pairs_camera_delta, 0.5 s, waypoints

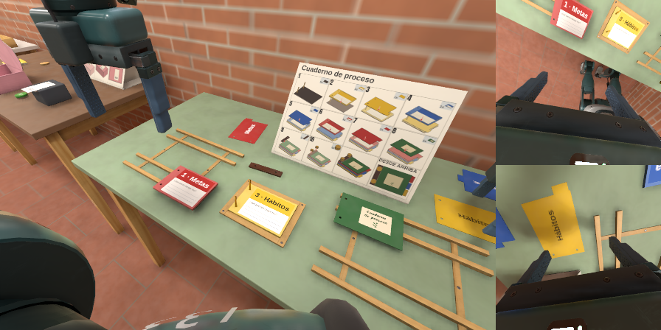R 525 98 471, -1 76 66, -51 56 -65, 110. L -169 -72 301, 0 75 66, 94 23 -26, 110. Base. Head 21 41. Camera 467, 0 -75 -66

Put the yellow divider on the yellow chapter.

R: position x=+30 y=-3 z=+3 rotation rx=+0.1 ry=+0.2 rz=-0.3 | L: position x=+0 y=+0 z=+0 | base forward=+0 left=+0 turn_left=+0.0
